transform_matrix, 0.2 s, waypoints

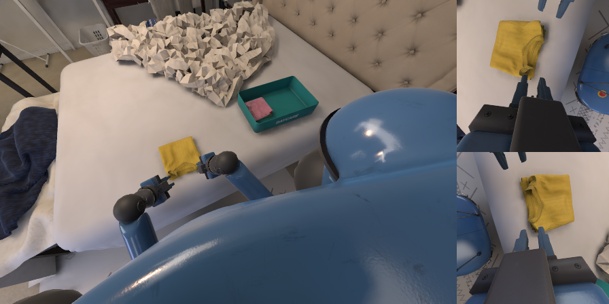R 376 -40 116, 48 34 -81, 87 -7 48, 24. L 375 108 116, 48 -34 -81, -87 -7 -49, 23. Base. Camera 88 -29 740, 42 -22 -88, -45 -89 0
right matrix: -0.106 0.872 0.478 0.376 0.937 -0.072 0.341 -0.040 0.332 0.484 -0.810 0.116; gripper: 0.024
left matrix: -0.109 -0.871 0.480 0.375 -0.938 -0.070 -0.339 0.108 0.329 -0.487 -0.809 0.116; gripper: 0.023
base: 0.000 0.000 0.000

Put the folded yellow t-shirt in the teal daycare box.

right matrix: -0.103 0.878 0.468 0.386 0.939 -0.071 0.338 -0.041 0.330 0.474 -0.817 0.115; gripper: 0.028
left matrix: -0.110 -0.881 0.461 0.385 -0.937 -0.062 -0.343 0.108 0.331 -0.470 -0.819 0.116; gripper: 0.028
